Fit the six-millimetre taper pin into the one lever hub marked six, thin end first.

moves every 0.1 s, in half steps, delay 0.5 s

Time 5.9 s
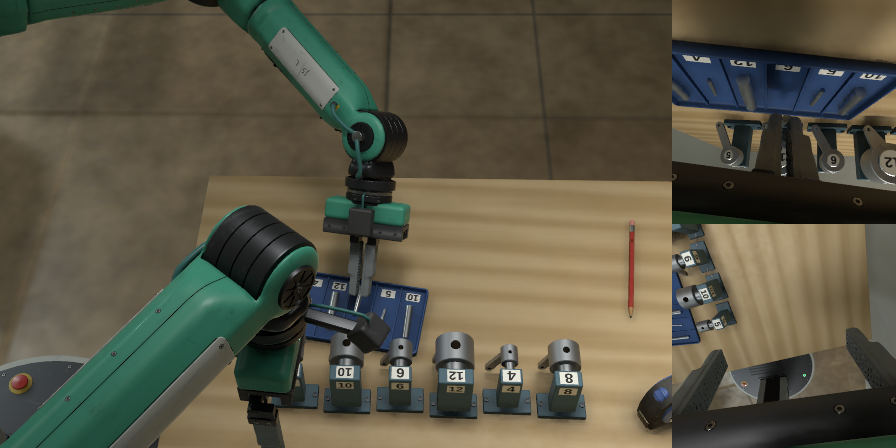C551 R475708362499600500485500401110e409663298 L494770437488575435595489470005e443705542

L504466487522518477500
L504468484521518478500
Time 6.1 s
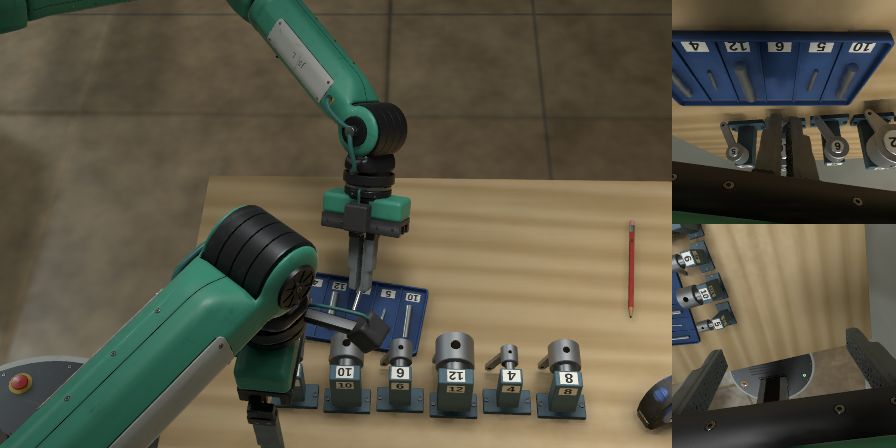C551 R475708362499600500485500401110e409663298 L495766436490581442591484462005e446700540

L504470484521518478500
L505472483522520477500
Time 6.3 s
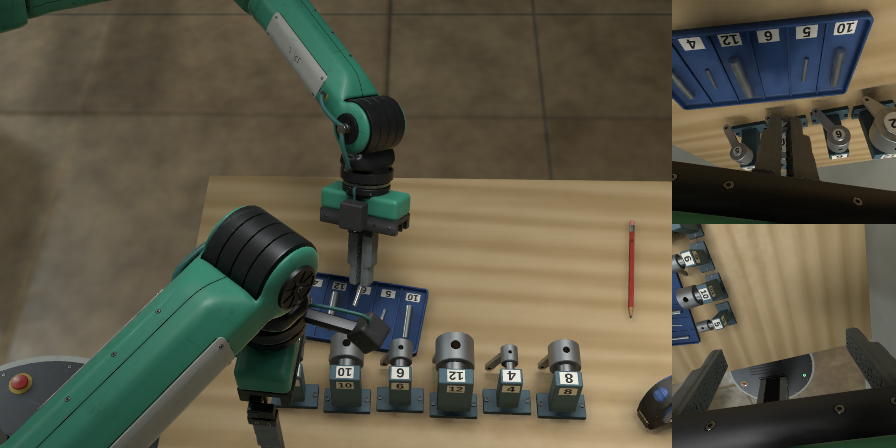C551 R475708362499600500485500401110e409663298 L495762435493586450587480454005e448695538

R497498500 L507472481522520477500
L507476479521518478500
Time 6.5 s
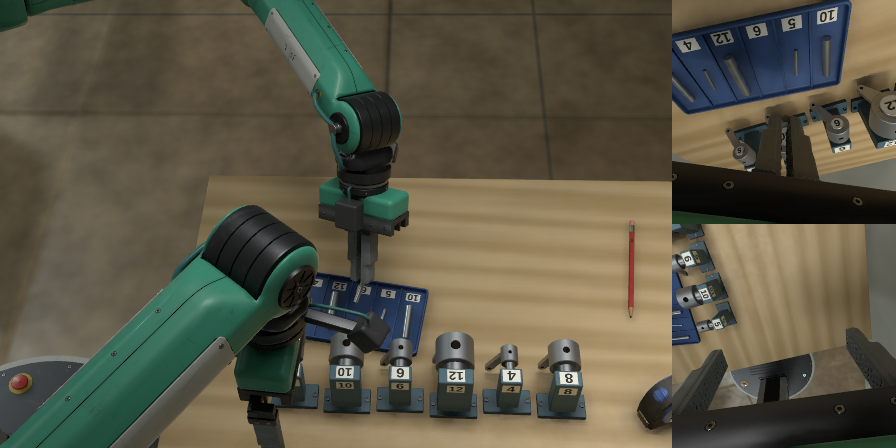C551 R475707362499600500485500401110e409663298 L496758434498590457581477446005e450690535

L507478476519518477500
L507480476521518476500
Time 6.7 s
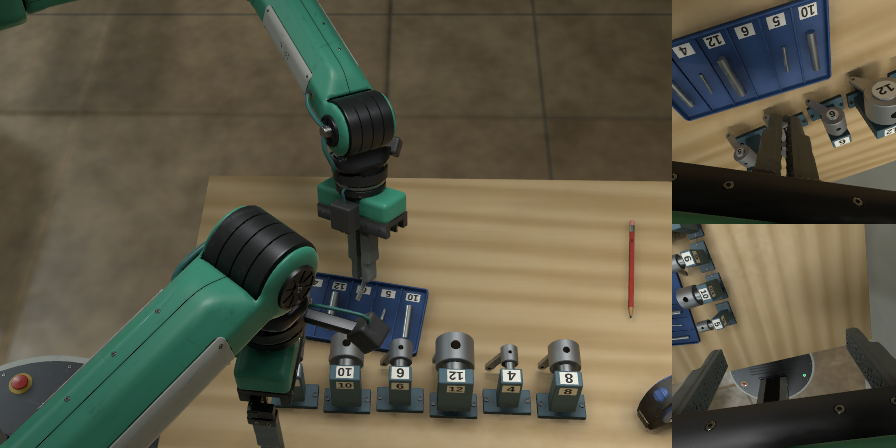C551 R475708362499600500485500401110e409663298 L496755432503593465575475439005e451686532

L508484477522518477500
L511486474521518478500
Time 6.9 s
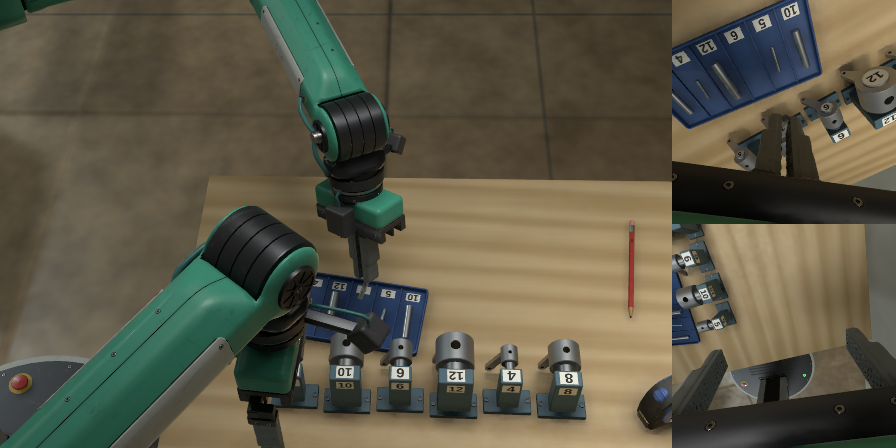C551 R475708362499600500485500401110e409663298 L497752430509596472568474431005e453682527

L509488473521518478500
L509488473521520476500
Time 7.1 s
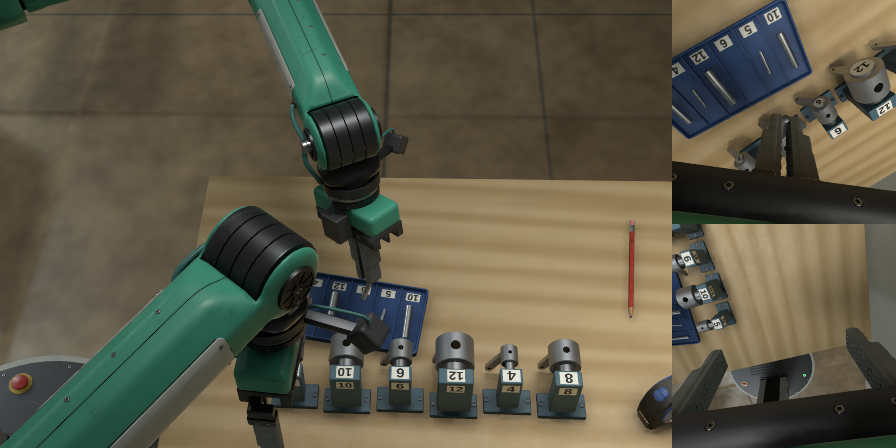C551 R475708362499600500485500401110e409663298 L498750427515597479561474425005e455678523

L509494473522520477500
L509496470521518478500e506480439
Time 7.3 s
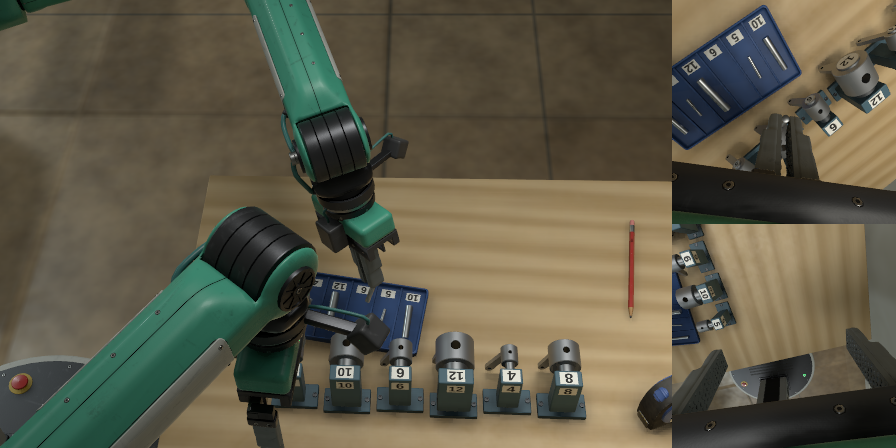C551 R475708362499600500485500401110e409663298 L499748425523596485553475419005e456675517

L509500470519518477500
L508504472521518476500
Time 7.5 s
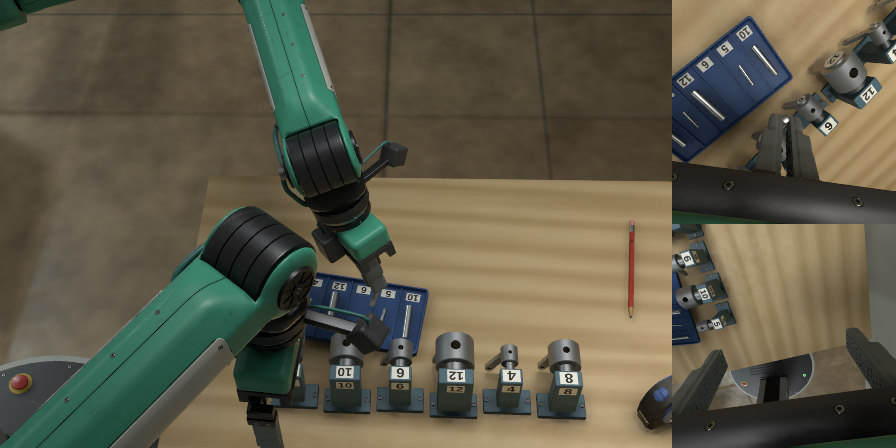C551 R475708362499600500485500401110e409663298 L501747422530595491545478413005e457673512

L507516476521518478500
L504526482519518480500
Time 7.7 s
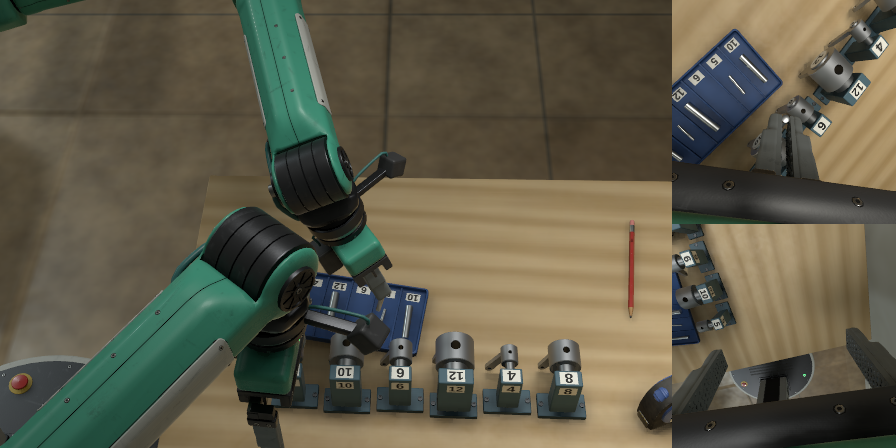C551 R475708362499600500485500401110e409663298 L502746418538592496536482409005e458670506

L498530490514514483500
L496528496508508489500
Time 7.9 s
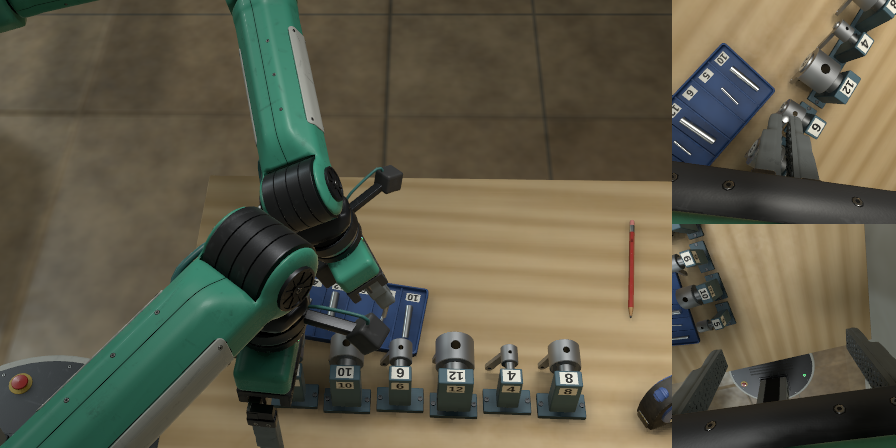C551 R475708362499600500485500401110e409663298 L503746415545589501528486405005e458668500

L497516503504504496500
L497504503
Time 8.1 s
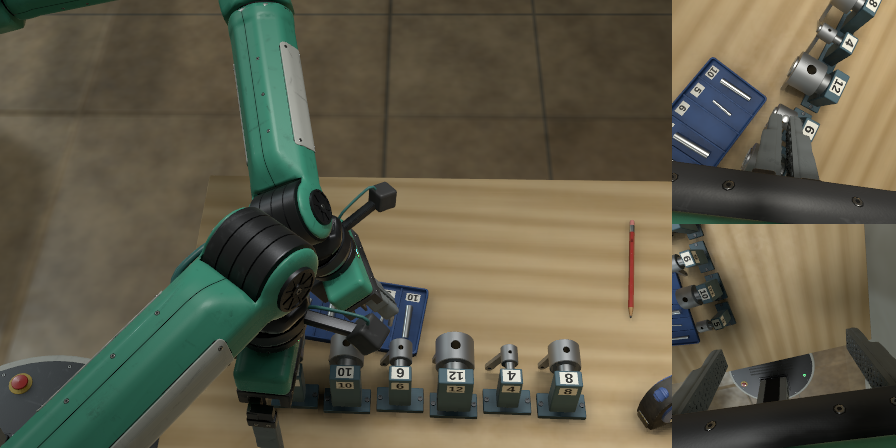C551 R475708362499600500485500401110e409663298 L504747412553584504521492402005e458668494

hold
hold
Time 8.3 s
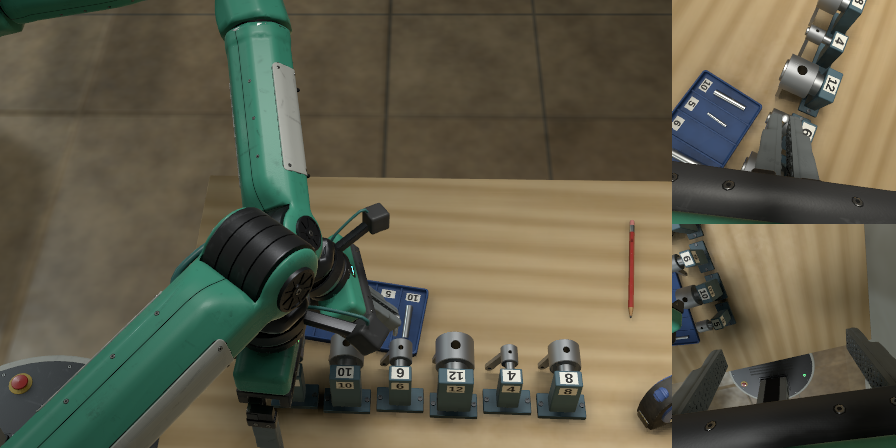C551 R475708362499600500485500401110e409663298 L505750410560580507514498401005e458669490

hold
L503502503499500499500
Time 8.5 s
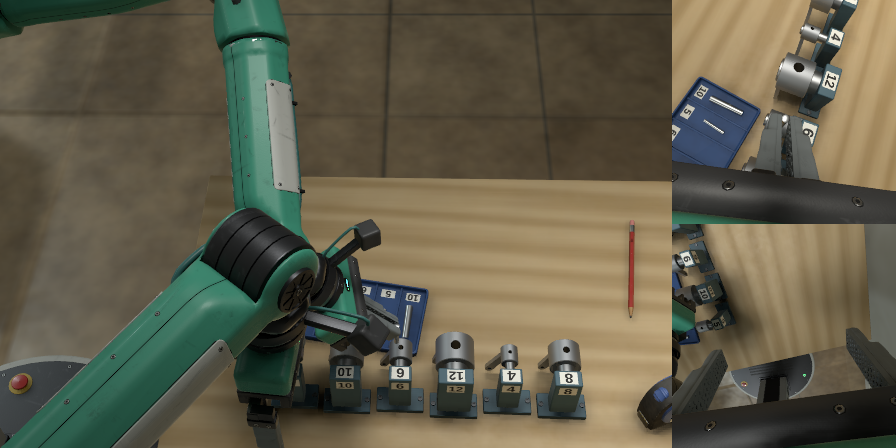C551 R475708362499600500485500401110e409663298 L505753409563578507512500401005e458670489

L509504505496500499500
L506506506496500499500
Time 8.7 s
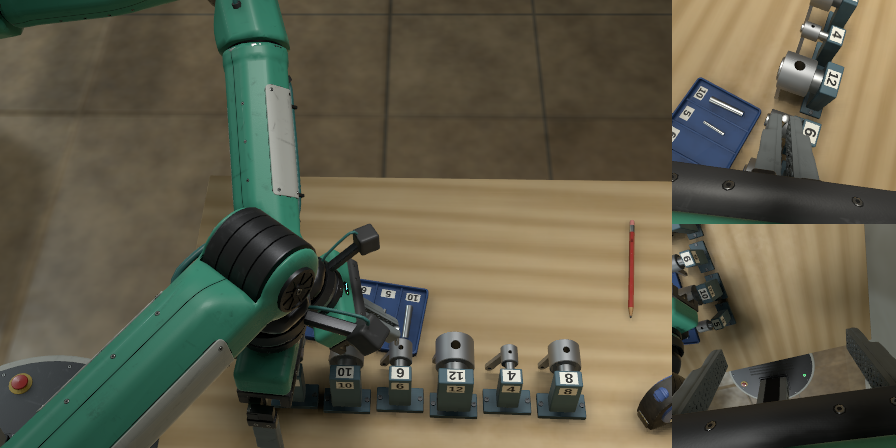C551 R475708362499600500485500401110e409663298 L504753409563578507511500401005e458670489

L502506504
L499502501
hold
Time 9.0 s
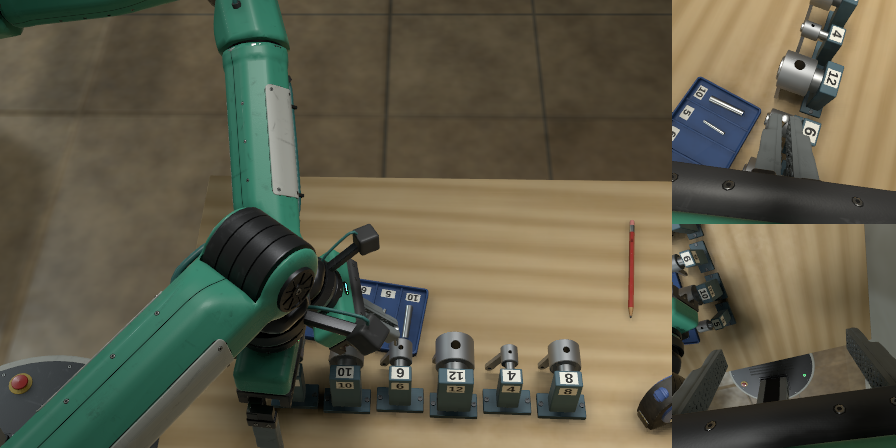C551 R475708362499600500485500401110e409663298 L505754409563577507511500401005e458670489

hold
hold
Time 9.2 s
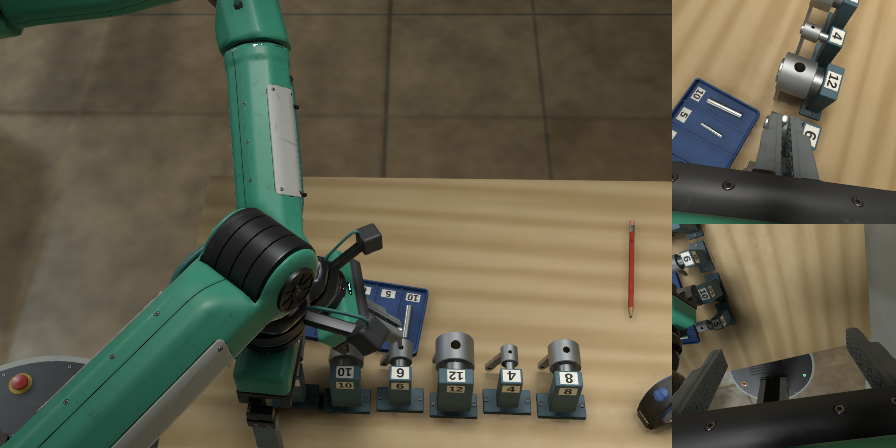C551 R475708362499600500485500401110e409663298 L506755410563577506511498401005e459671490

L497500503
hold
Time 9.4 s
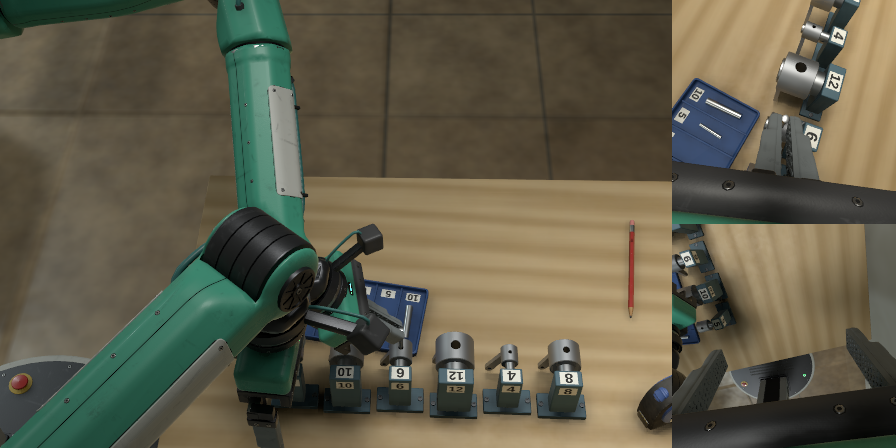C551 R475708362499600500485500401110e409663298 L506755410563577506511498401005e459671490

L499502501
L500504503
L497504503
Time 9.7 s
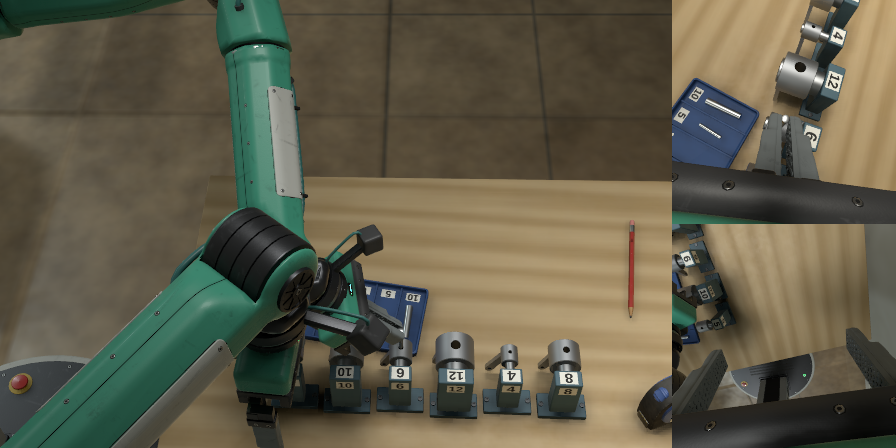C551 R475708362499600500485500401110e409663298 L506755410563577506511498401005e459671490

L497504503
hold
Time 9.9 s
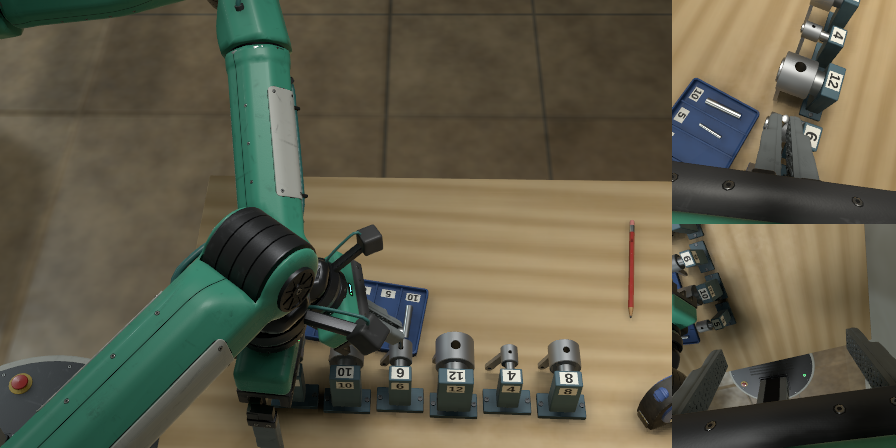C551 R475708362499600500485500401110e409663298 L506755410563577506511498401005e459671490

hold
hold
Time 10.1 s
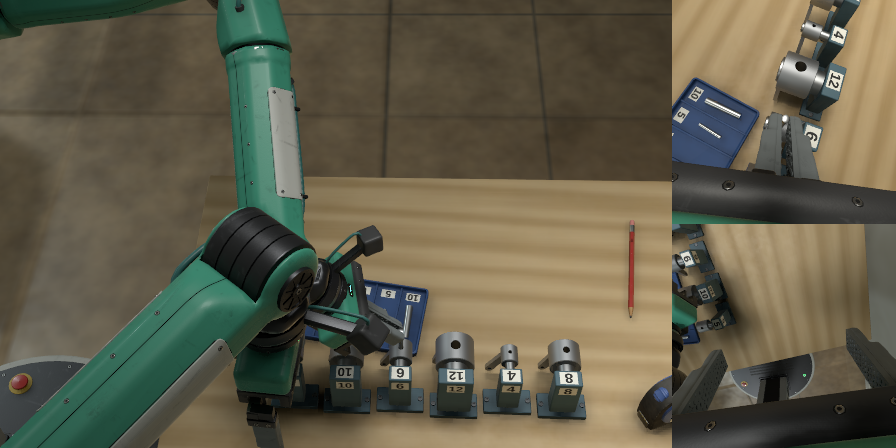C551 R475708362499600500485500401110e409663298 L506756410563577506511498401005e459672490

L499500501
L499504501
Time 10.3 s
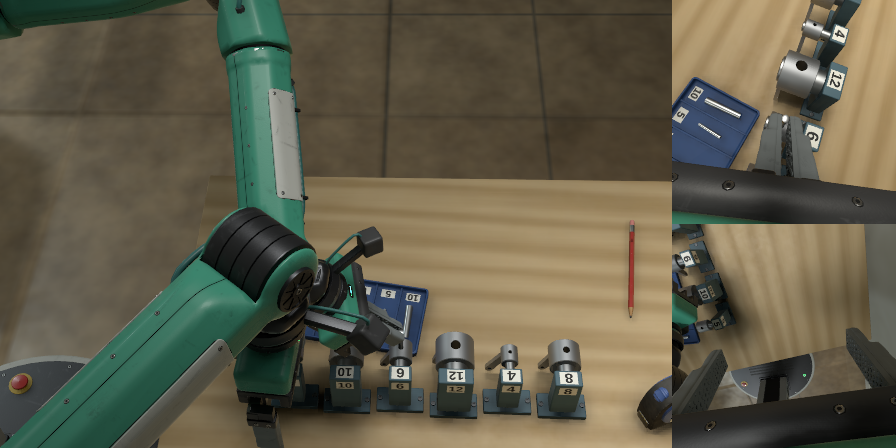C551 R475708362499600500485500401110e409663298 L506757410563577506511498401005e459672490

L497510503
L497516503
L499516501
L499514501501500501500
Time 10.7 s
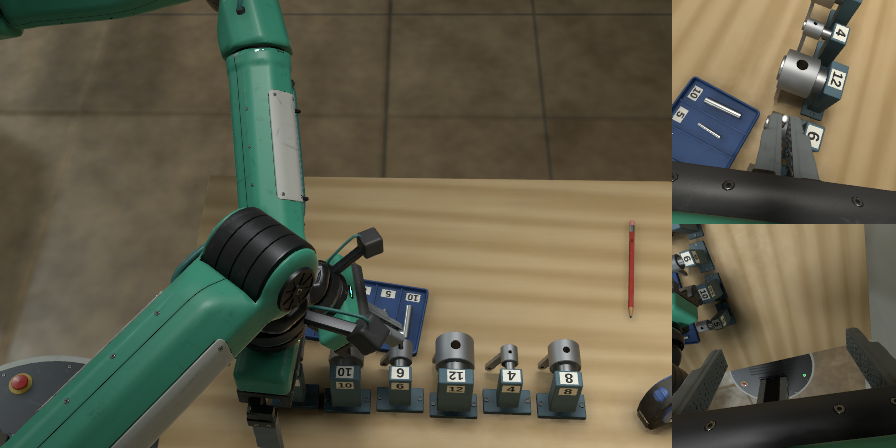C551 R475708362499600500485500401110e409663298 L506757410563577506511498401005e459672489

L497508503500500514500
L497502503496498527500
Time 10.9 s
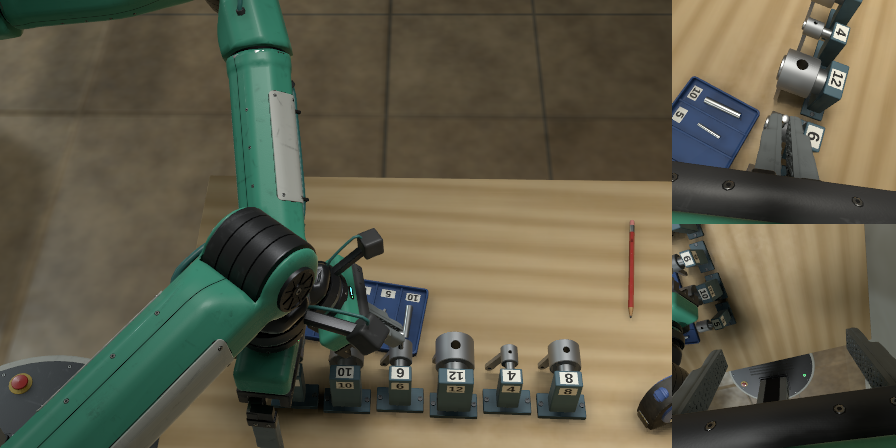C551 R475708362499600500485500401110e409663298 L506758410563577506511498401005e459673489

L496498502495498534500
L496500502497500535500
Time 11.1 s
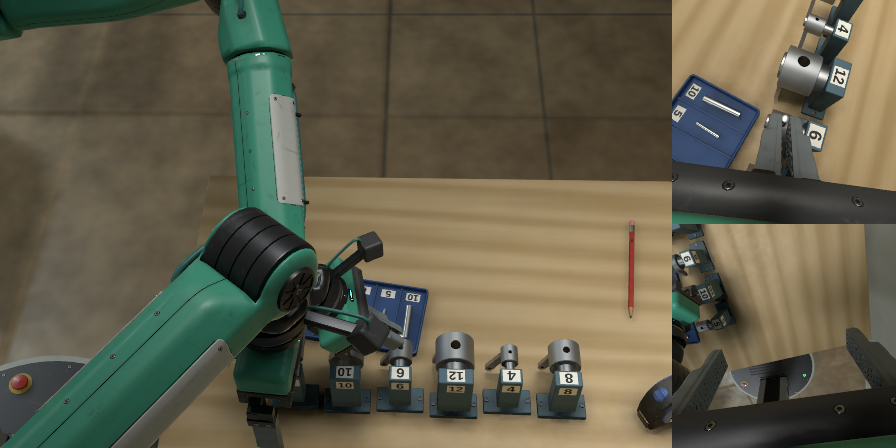C551 R475708362499600500485500401110e409663298 L506760410563577505511498401005e459675489

L497500503497500535500
L497500503497500535500
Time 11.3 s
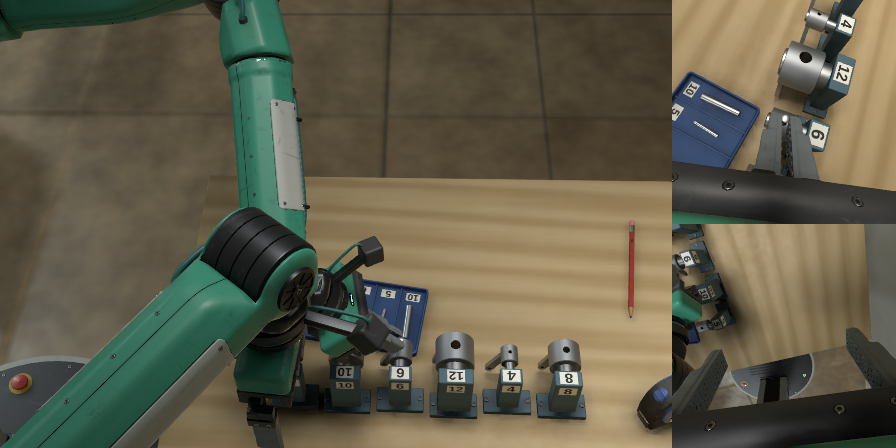C551 R475708362499600500485500401110e409663298 L506761410562578506511499401005e459675489

L497498503497500535500
L499498501495500534500
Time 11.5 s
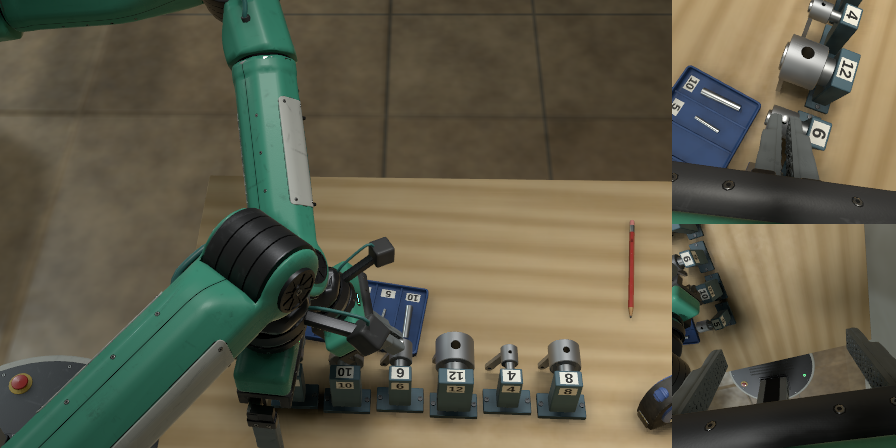C551 R475708362499600500485500401110e409663298 L506762410552585505512499401005e459676490

L499500501496500533500
L499502501498500531500
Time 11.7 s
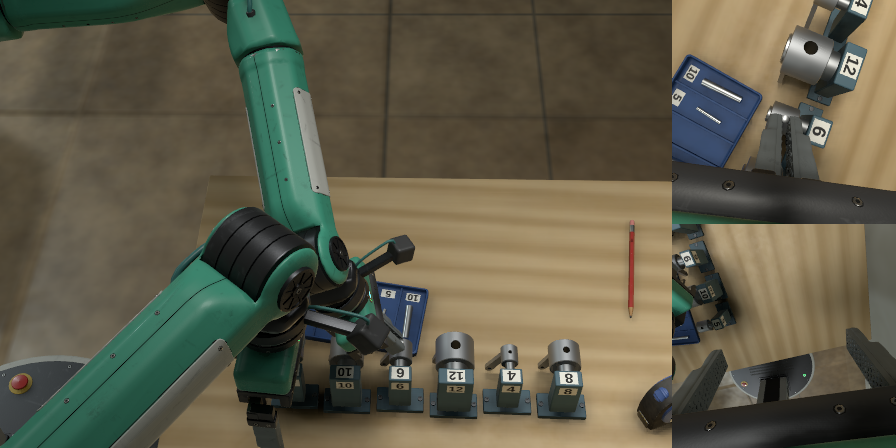C551 R475708362499600500485500401110e409663298 L506762410540592504512499401005e459677491

L499506501499500518500
L499508501
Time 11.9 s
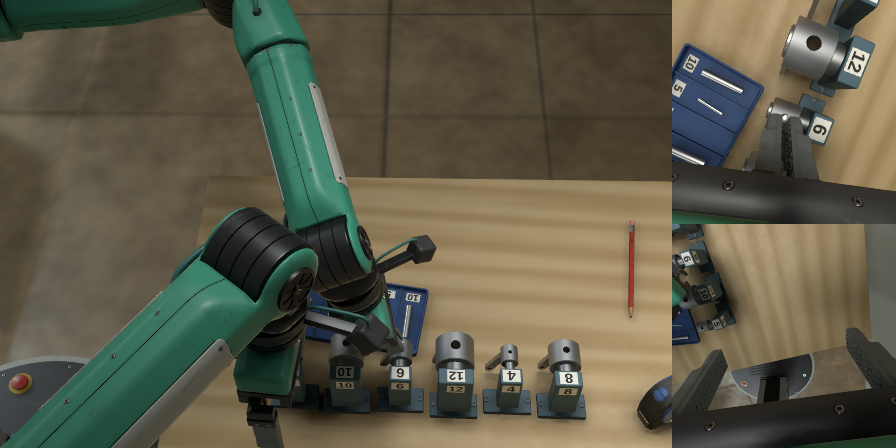C551 R475708362499600500485500401110e409663298 L505762410527596503512500401005e459680491

L499512501
L499516501
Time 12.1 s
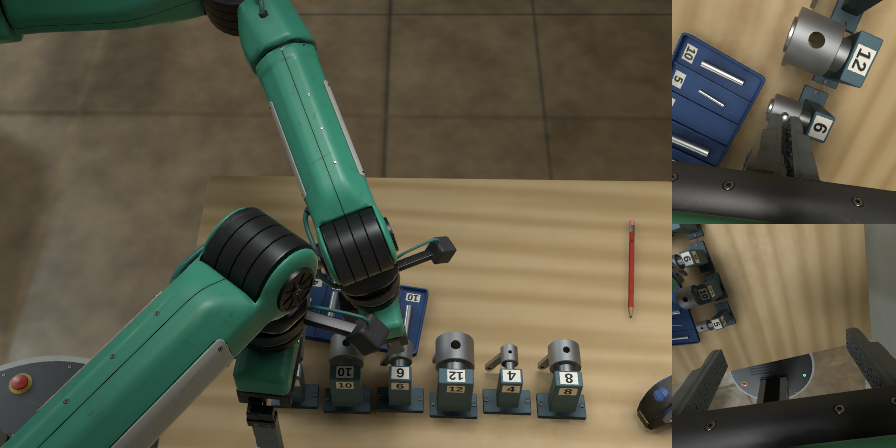C551 R475708362499600500485500401110e409663298 L505762410513599501512500401005e459683490

L499516501500500500500
hold
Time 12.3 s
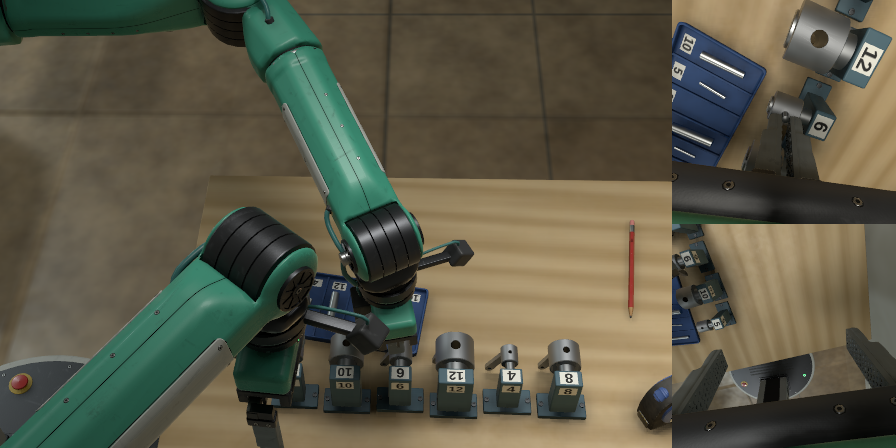C551 R475708362499600500485500401110e409663298 L505762410502600501512500401005e459685489

hold
hold
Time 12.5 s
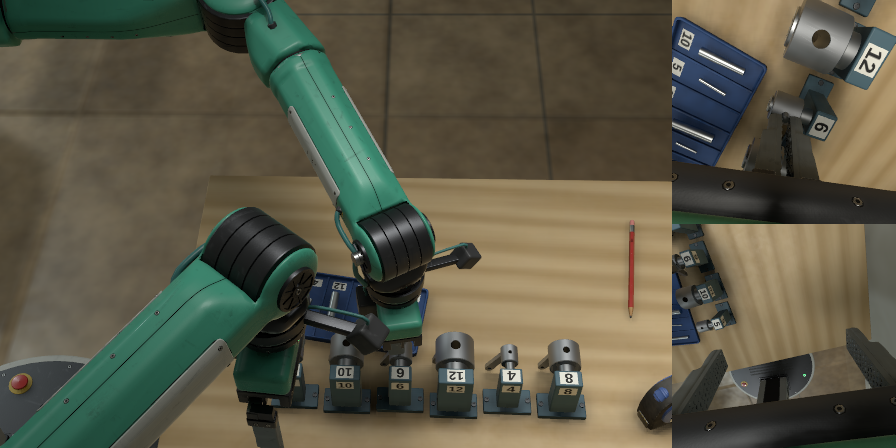C551 R475707362499600500485500401110e409663298 L505763410501600500512500401005e459685489

L499506501
L499500501
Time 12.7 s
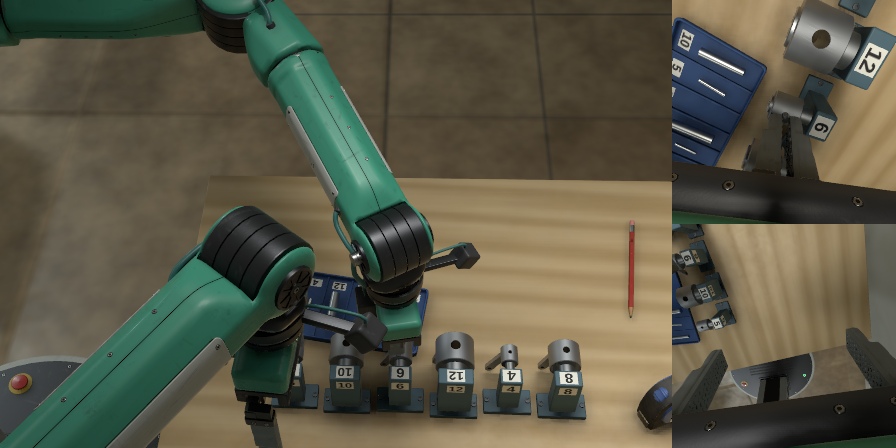C551 R475707362499600500485500401110e409663298 L505763410502600500512500401005e459685488

L499496501
L499494501
hold
